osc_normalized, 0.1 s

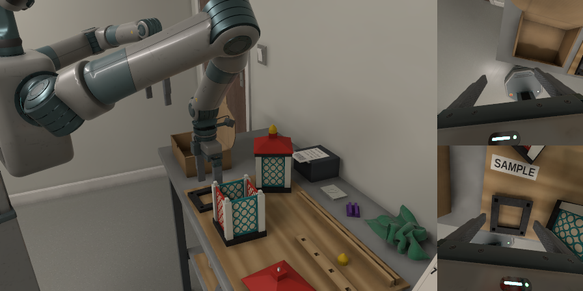R 444 -295 55, 0 0 -100, -28 -96 0, 128. L 538 122 238, 0 0 -100, 0 -100 0, 128. Base. Camera -146 -1098 633, 57 72 -40, 77 -64 -5

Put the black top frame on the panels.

[0.000, 0.000, -0.037, 0.000, 0.000, 0.000, -0.99, 0.000, 0.000, 0.000, 0.000, 0.000, 0.000, -1.00, 0.000, 0.000, 0.000]
